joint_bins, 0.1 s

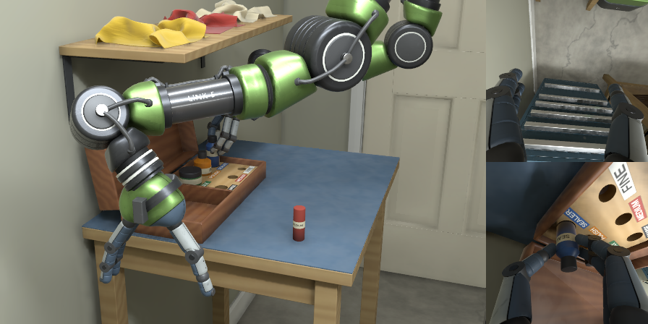R joints -11 9 77 -28 -46 -102, 627 -118 80, 31 31 -90, -71 71 0, 27, tips 0 -23 145, 12 20 146, -12 22 147. L joints 41 32 54 -28 -115 -46, 443 593 125, 0 0 -100, -100 0 0, 126, tips 0 75 145, 12 -74 147, -12 -74 147. Torso joints 789. Base. Camera 92 1270 559, 30 -90 -33, -95 -31 0

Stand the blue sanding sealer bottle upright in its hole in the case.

128 129 126 127 129 129 24 128 128 128 128 128 128 128 128 128 128 128 128 128 128 128 255 128 128 128 128 128 128 128 128 128 128 128 128 128
